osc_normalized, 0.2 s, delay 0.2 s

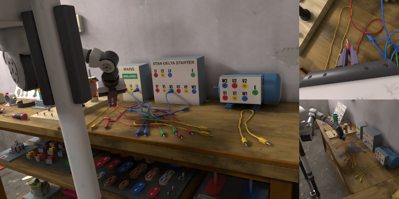R 673 9 61, 44 25 -86, 49 -87 0, 10. Base. Camera -287 -426 343, 93 26 -26, 24 -97 -11

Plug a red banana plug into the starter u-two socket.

[0.053, -0.149, 0.117, -0.001, 0.000, -0.139, 1.00, 0.000, 0.000, 0.000]
